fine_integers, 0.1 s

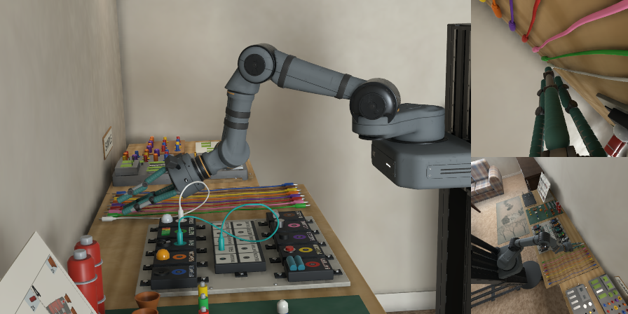R 786 -34 40, 91 2 -41, -41 0 -91, 23. Camera 596 1640 515, -5 -98 -21, -100 6 -3
78617,-3426,3951,-15146,15042,-9603,2293

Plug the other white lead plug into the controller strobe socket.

79473,-3336,3851,-15071,15054,-9739,2293
